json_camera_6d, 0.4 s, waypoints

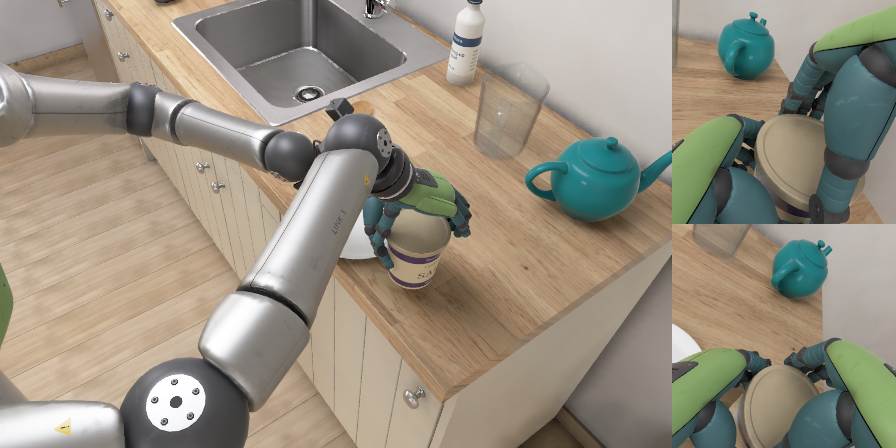R 111 6 789, -2 66 75, 93 -26 25, 96, tips 15 -10 124, 21 106 124, 4 103 125, -12 103 122, -28 102 104. L 110 36 822, 42 91 -2, -85 39 -35, 69, tips 15 -6 125, 21 -90 125, 4 -89 125, -12 -84 122, -28 -86 109. Camera 1630, 0 -67 -74
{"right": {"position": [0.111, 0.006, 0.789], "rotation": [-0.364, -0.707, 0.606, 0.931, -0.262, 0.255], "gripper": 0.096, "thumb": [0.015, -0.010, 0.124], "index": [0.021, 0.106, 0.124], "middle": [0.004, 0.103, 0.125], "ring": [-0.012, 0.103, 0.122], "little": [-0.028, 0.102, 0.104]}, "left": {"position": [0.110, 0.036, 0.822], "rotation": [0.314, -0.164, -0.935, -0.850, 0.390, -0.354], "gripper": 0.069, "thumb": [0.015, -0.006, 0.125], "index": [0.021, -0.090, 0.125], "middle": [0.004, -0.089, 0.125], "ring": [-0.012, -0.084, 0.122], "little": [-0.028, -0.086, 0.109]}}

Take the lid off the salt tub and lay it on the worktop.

{"right": {"position": [0.111, 0.007, 0.789], "rotation": [-0.364, -0.707, 0.607, 0.931, -0.261, 0.255], "gripper": 0.093, "thumb": [0.015, -0.004, 0.125], "index": [0.021, 0.103, 0.125], "middle": [0.004, 0.096, 0.125], "ring": [-0.012, 0.099, 0.122], "little": [-0.028, 0.106, 0.102]}, "left": {"position": [0.110, 0.035, 0.822], "rotation": [0.314, -0.165, -0.935, -0.850, 0.390, -0.354], "gripper": 0.054, "thumb": [0.017, -0.036, 0.121], "index": [0.020, -0.073, 0.124], "middle": [0.004, -0.080, 0.124], "ring": [-0.012, -0.081, 0.122], "little": [-0.028, -0.086, 0.109]}}
